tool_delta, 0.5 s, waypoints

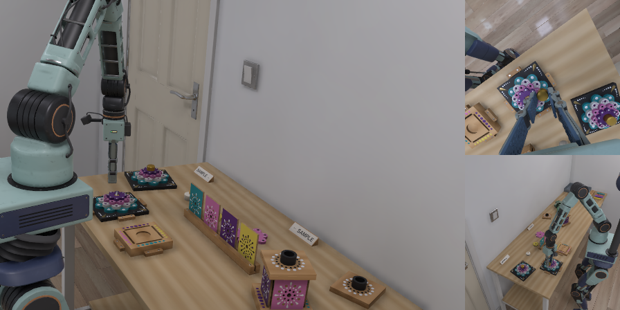R -307 630 1530, 1 100 1, -23 0 97, 27. Base. Camera 723, 3 33 94, 99 -10 0

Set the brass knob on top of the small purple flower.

R485454508500500471484
